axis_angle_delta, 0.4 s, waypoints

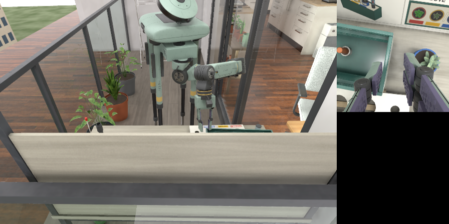R 756 -66 164, 34 -5 -94, -17 -99 0, 30. Base. Camera 1439 -415 807, -78 20 -59, 27 96 -3

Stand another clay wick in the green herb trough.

position: -6.5 -13.6 -1.2; rotation: -0.02 0.01 -1.00 9.6; gripper: 3.0
